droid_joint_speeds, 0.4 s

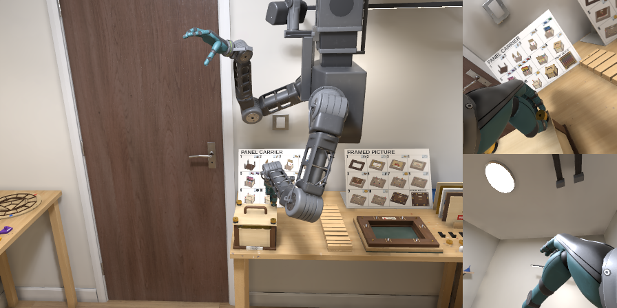R joints 61 7 -34 119 19 -56 50, 503 92 835, 53 77 -34, 48 6 88, 96, tips 15 -12 123, 21 106 124, 4 106 125, -13 107 122. L joints 14 30 -73 116 30 -55 -15, 226 -57 145, 2 0 -100, -6 100 0, 15, tips 15 -32 123, 24 -63 125, 5 -62 124, -10 -40 58. Torso joints 653. Base. Camera 210 1599 992, 11 -93 -35, -99 -11 -3

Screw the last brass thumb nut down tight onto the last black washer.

[0.00, 0.00, 0.00, 0.00, -0.01, 0.00, 0.00, 0.00, 0.000, 0.000, 0.000, 0.000, 0.000, 0.000, 0.000, 0.000, 0.000, 0.000, 0.000, 0.000, 0.77, -0.34, -0.39, -0.58, 1.54, -0.58, -2.10, 1.00, 0.000, 0.014, 0.008, 0.002, -0.007, 0.001, 0.000, -0.005, 0.003, 0.000, -0.001, -0.003, 0.001, 0.000, 0.000, 0.000]
